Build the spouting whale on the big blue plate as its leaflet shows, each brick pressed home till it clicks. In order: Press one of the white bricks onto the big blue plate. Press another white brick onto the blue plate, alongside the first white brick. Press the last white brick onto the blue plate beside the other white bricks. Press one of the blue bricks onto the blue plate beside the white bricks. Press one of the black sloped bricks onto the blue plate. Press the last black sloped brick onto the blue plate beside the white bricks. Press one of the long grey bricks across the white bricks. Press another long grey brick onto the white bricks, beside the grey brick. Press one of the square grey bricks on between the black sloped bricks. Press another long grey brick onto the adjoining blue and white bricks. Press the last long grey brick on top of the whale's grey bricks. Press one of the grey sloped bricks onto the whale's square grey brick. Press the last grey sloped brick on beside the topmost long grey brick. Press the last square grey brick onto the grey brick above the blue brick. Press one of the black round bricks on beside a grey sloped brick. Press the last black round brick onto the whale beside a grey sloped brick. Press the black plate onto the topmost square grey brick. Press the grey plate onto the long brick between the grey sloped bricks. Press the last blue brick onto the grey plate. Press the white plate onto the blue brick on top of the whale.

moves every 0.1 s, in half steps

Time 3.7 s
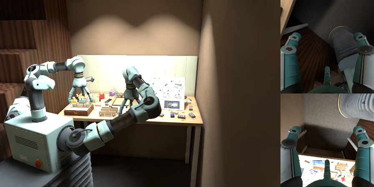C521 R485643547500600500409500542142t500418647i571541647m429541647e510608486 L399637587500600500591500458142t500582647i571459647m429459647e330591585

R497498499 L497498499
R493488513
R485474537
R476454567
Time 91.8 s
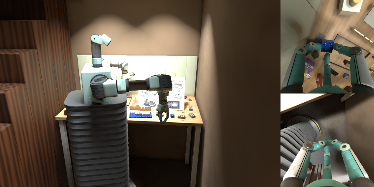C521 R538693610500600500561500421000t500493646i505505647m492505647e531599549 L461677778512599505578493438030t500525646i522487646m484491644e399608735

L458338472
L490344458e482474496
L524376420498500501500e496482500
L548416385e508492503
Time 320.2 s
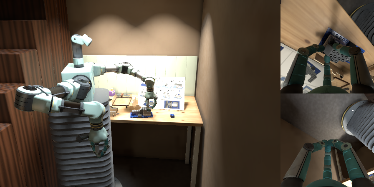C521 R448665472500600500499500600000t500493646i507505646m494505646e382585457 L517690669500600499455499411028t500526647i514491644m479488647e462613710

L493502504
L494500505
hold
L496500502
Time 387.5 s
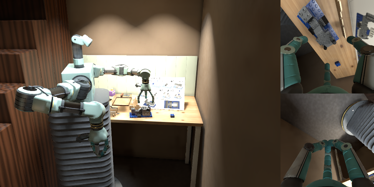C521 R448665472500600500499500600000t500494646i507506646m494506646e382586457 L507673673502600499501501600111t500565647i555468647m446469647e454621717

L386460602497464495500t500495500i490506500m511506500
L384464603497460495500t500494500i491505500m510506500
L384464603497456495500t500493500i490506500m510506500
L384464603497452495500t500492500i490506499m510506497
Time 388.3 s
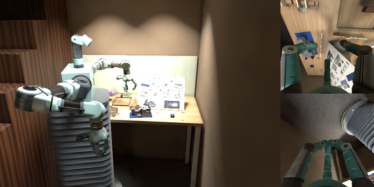C521 R448665472501600500499500600000t500494646i507506646m494506646e382586457 L470662706511599500451505587061t500545646i532482638m470483637e406612740

L384462603501444493500t500488490i497502496
L386462602501444493500t500490493i497501499m502501499
L386462602503442492500t500490498i489507494m511506494
L386464602504442491500t500501500i500500499m499500500
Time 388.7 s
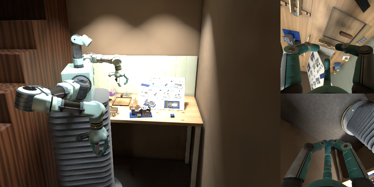C521 R448665472501600500499500600000t500494646i507506646m494506646e382586457 L452656723515599505426508567041t500531638i524486633m477486632e379598740

L385468600504444491500t500500497i501500499m499499500
L385474600504446491500t500502496i505497501m495497502e368450445
L385492600504446491500
L387516599505448493500
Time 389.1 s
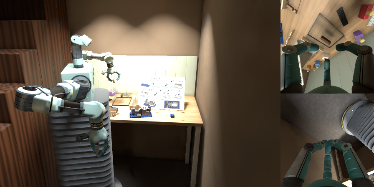C521 R448665472501600500499500600000t500494646i507506646m494506646e383586457 L434653740517598512410511542049t500533634i528484634m472484634e356589731

L399550591504450495500
L414584576504454495500
L436614556505456497500m499500500
L458634536507460496500e496544505
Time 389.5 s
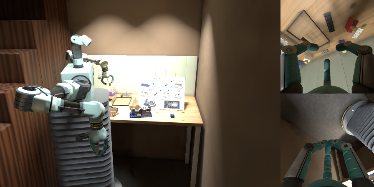C521 R448665472501600500499500600000t500494646i507506646m494506646e382586457 L420667752516597519402512517050t500533634i529484634m472484634e346589725

L476636519505466497500e513552516
L488626508505474497500
L496602502504482498500
L499578498
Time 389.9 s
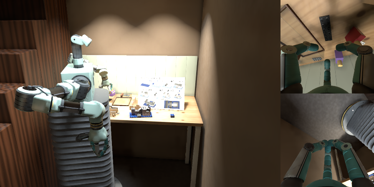C521 R448665472501600500499500600000t500494646i507506646m494506646e382586457 L418687754514596524401514503050t500533634i529484634m471484634e348597728

L500552500500494500500
L499530498
L499514498
hold
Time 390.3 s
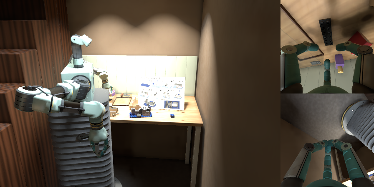C521 R448665472501600500499500600000t500494646i507506646m494506646e382586457 L418692754513596524401513501050t500533634i529484634m471484634e351599730

L498500501
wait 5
L499498498
L501498497
hold
hold
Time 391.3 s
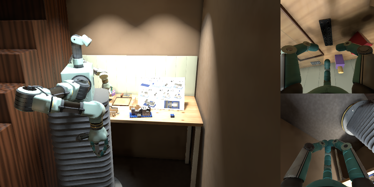C521 R448665472501600500499500600000t500494646i507506646m494506646e382586457 L418693754513596524401513501050t500533634i529484634m471484634e351599730

hold
L499508498502502499500
L499522498e501518502
L499538498e505528504
L500548500501502497500e505538504
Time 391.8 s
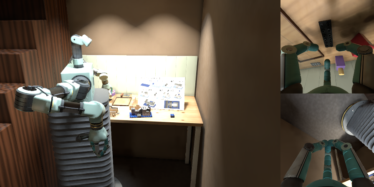C521 R448665472501600500499500600000t500494646i507506646m494506646e382586457 L418695754514596524401514502050t500533634i529484634m471484634e351602730

Re497504499 L500552500e504542503
L500548500e502546499
L499538498500500500500e503534501
L499526498e502528499
